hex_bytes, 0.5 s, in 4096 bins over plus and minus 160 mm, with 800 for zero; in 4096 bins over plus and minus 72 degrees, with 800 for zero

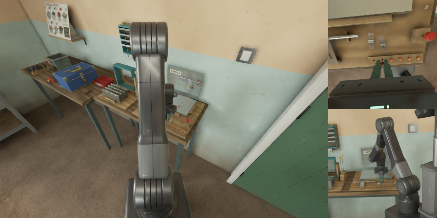R 20 638 600, 0 100 0, 86 0 -52, 9. Base. Camera 698, 0 68 74, 100 0 0

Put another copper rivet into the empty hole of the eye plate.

CCB7F66EE800800800FFF800800800
